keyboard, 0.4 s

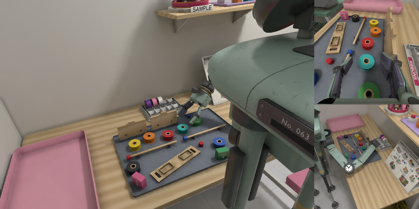R 105 590 851, -64 64 -42, -55 0 84, 74. Base. Camera 668, -4 51 86, 100 7 0

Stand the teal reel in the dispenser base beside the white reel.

> f4
